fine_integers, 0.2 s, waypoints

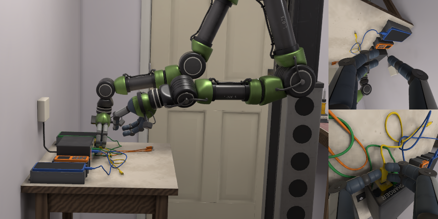R 563 -160 855, 3 58 -82, -11 81 57, 7, tips 0 -12 128, 12 12 130, -12 13 131. L 467 181 1012, 57 -44 -70, 81 45 37, 17, tips 0 17 146, 12 -16 147, -12 -17 147. Base. Camera 393 1727 1347, -4 -98 -17, -100 3 3
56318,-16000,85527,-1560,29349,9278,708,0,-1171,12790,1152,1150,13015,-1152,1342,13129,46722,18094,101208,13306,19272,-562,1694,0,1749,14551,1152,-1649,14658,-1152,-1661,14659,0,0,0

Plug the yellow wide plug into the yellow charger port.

56415,-15986,85570,-1468,29188,9831,0,0,-819,12628,1152,853,12827,-1151,896,12852,46727,18098,101204,13306,19272,-561,1657,0,1757,14547,1151,-1661,14654,-1152,-1673,14655,4,0,0
